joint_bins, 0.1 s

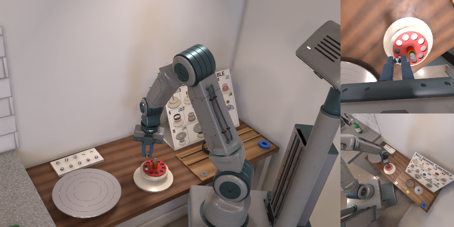R joints 18 24 -31 127 22 34 26, 338 -276 128, 1 -1 -100, -100 2 -1, 15. Torso joints 536. Base. Camera 326 865 1060, -4 -84 -54, -99 -2 10

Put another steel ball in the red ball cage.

132 133 132 129 133 123 124 30 128 128 128 128
